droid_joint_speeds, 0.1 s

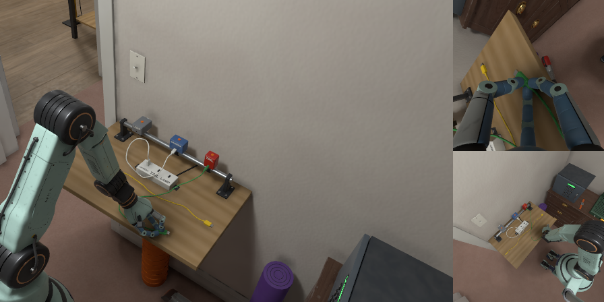R joints 1 19 138 -93 35 -26, 362 -149 29, 23 -57 -79, -31 72 -62, 7, tips 0 -17 145, 8 3 147, -8 3 147. Torso joints 270. Base. Camera -295 -591 1150, 69 27 -67, 49 -85 16

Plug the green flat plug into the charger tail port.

[0.00, -0.06, 0.00, 0.09, 0.00, -0.10, 1.00, 0.000, 0.012, 0.000, -0.011, -0.011, -0.007, 0.011, -0.012, -0.006, 0.000, 0.000, 0.000, 0.00]
